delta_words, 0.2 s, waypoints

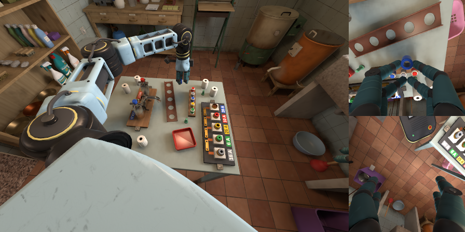R 455 292 20, 0 100 0, -54 0 84, 112, tips 19 -66 131, 19 66 131, -19 66 131, -19 -66 131. L 50 431 511, 9 100 -3, 25 0 97, 18, tips 19 18 131, 19 -17 131, -19 -8 128, -19 9 128. Base. Head 35 57. Camera 547, 0 84 54, 100 0 0

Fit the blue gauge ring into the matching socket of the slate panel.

R right 0 tipaway 0 L right 56 down 2 near 35 tipnear 1 tipright 2 close 15t500493498i500512496m500501499r500499500 B500500500
